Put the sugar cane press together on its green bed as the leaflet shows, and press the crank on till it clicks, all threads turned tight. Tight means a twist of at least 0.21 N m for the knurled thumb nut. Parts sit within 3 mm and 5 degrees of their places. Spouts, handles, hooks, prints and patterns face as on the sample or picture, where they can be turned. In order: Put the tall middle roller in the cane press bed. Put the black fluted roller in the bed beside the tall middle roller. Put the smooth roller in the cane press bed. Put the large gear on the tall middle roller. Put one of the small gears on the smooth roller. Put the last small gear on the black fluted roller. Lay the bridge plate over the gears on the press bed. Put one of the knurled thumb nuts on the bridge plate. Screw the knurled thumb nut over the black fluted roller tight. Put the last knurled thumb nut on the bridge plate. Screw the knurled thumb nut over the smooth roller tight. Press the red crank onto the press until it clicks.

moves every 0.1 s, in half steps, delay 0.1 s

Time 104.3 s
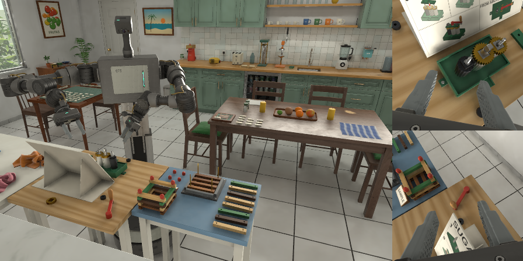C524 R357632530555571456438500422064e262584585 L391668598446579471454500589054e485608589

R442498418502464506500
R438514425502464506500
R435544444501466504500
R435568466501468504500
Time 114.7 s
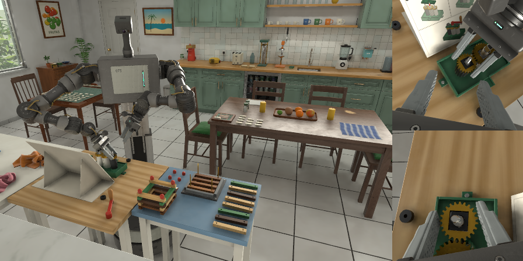C524 R376695595561579494490500400055e272622588 L391668598446579471453500589054e485608589

R498492501
R492476501
R487446499500502500500
R484414493500504500500
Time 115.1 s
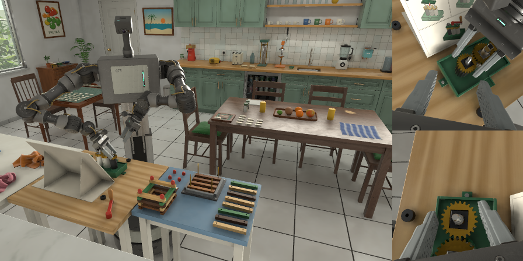C524 R375691595561579494490501401055e271619587 L391668598446579471454500589054e485608589

R493398477500510500500
R511398457500516500500e522420446
R527404438501522502500
R539412424501528502500
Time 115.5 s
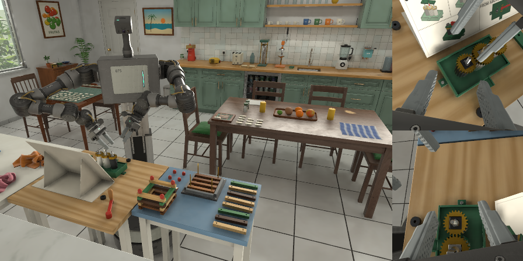C524 R375671588561579488480500402055e273604578 L390668598446579471453500589054e485608589

R545416418500530500500
R547422417500532500500
R547424417500532500500
R549426416498532501500
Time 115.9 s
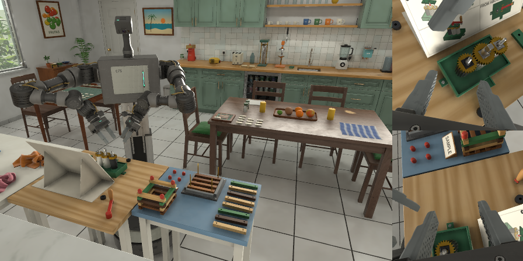C524 R384655572557579476460500408055e287587566 L391668598446579471454500589054e485608589

R548428414498532501500e584400463
R550428414500532500500
R550428414500532500500
R549428416500532500500
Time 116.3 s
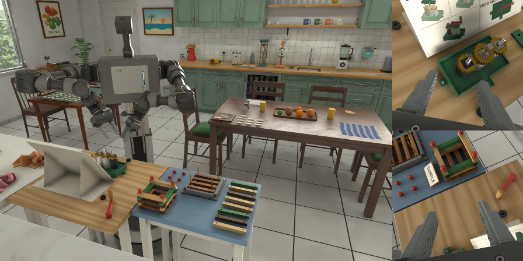C524 R394641555550579464442500419055e302569560 L391668598446579471454500589054e485608589

R543436425500530500500
R534448439500524500500
R522464459498516501500
R509482479
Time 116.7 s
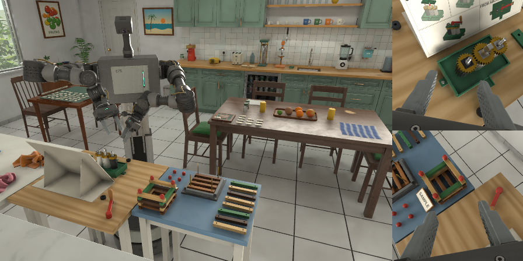C524 R401631542543579456429500430055e313560559 L391668598446579471454500589054e485608589

R502496495500502500500
hold
hold
hold
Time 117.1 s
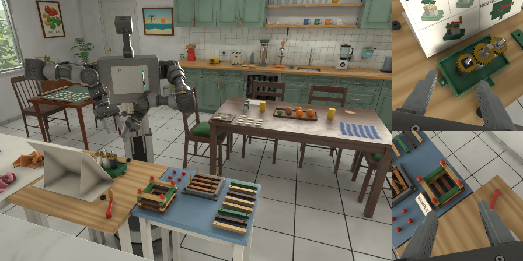C524 R401630541543579456428500430055e314559559 L391668598446579471454500589054e485608589

B500500495
B499500485
B498500473
R494498500 B498500462
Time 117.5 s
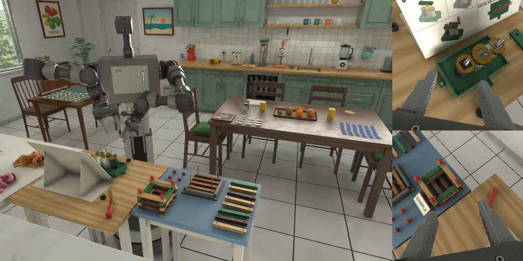C524 R397630541541579454426500433055e309559563 L388668598444579473457500590054e481608586

R492498501 L494500502 B498500452
B497500444
R498500501500502500500 B496500437
B496500430
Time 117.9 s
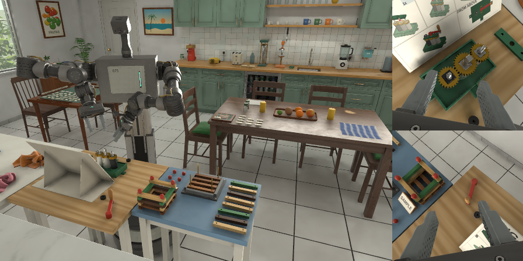C524 R373630544533579448416500446055e291559579 L374668601441579482472500596054e465608574

L499498503 B495500425
R497500503 B495500421
B495500418
L498500501 B496500418
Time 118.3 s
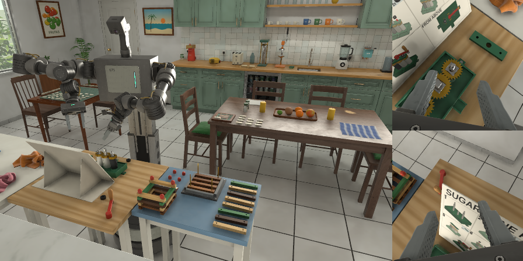C524 R342630554520579442406500467055e270559606 L356668609438579496494500600054e438608562

B495500420
B495500422
B496500426
R503498501 B496500431
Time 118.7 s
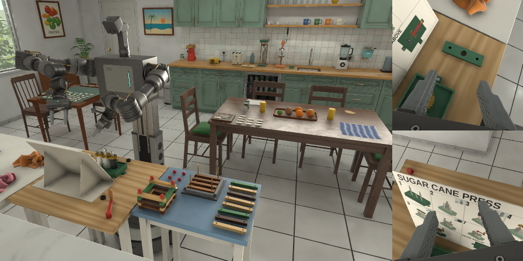C524 R315630571507579439401500489055e257559638 L341668621439579510517500598054e410608557

B496500437
B497500447
B498500455
R503500497 B498500466
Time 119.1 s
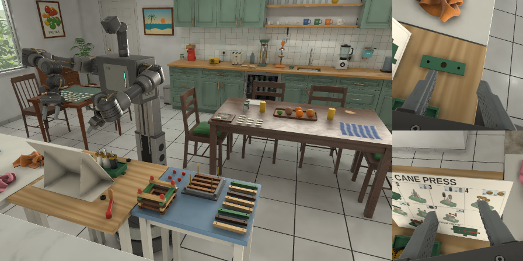C524 R297630586497579439400500506055e251559662 L331668632442579520533500594054e389608557

R505500496 L503500497 B498500476
B499500488
R503500497500498500500
R503500497
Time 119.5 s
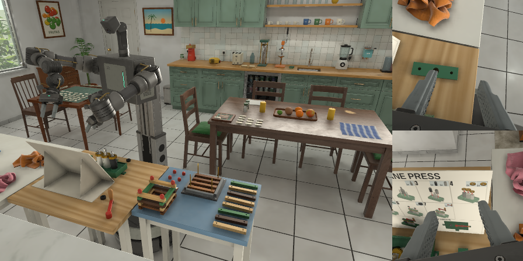C524 R293630591494579439400500510055e251559669 L329668635443579523538500593054e384608557

R501500497 L501500497
hold
hold
hold
